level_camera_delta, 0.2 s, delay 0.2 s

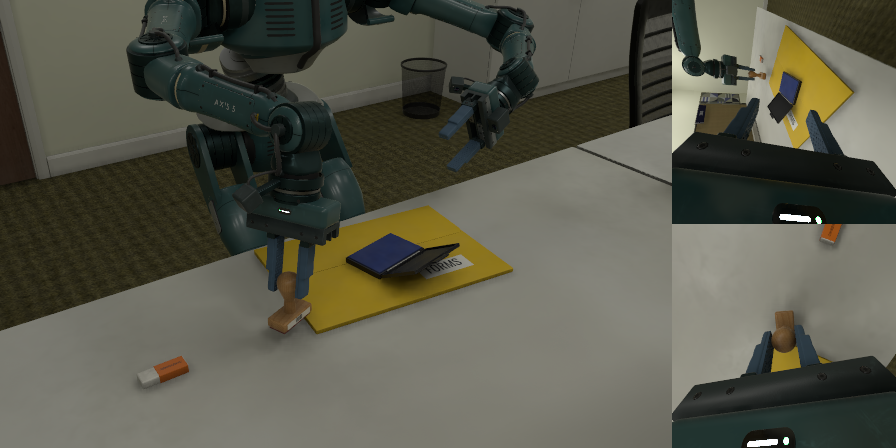R -64 499 734, -9 98 -19, -90 0 44, 30. L 199 455 1084, -65 41 -64, 29 91 29, 66. Camera 584, 0 49 87, 100 0 0

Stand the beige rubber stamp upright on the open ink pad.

R552487566500500500471 L500500500
